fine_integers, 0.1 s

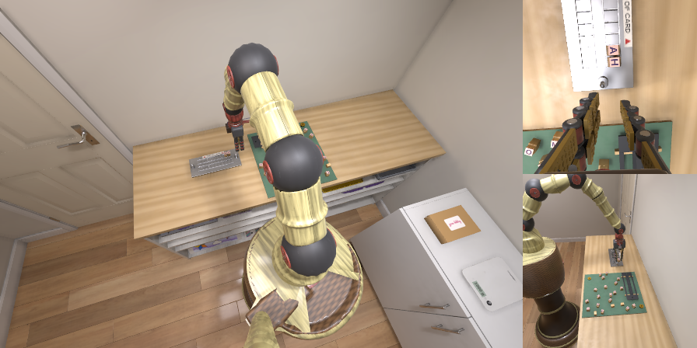R 631 -177 100, 2 -1 -100, 92 -39 2, 28. Base. Camera 31 150 1015, 38 -30 -88, -62 -79 0
63143,-17708,10040,26048,17282,221,2844,0,0,0

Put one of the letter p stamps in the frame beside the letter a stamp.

59703,-24018,9926,26409,16858,47,2846,9,-3,2
